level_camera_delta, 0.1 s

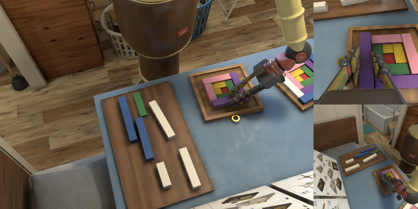R 242 987 673, -69 70 -15, -21 1 98, 28. Camera 1046, -5 84 55, 100 6 0

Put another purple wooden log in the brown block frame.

R500511501500500500492
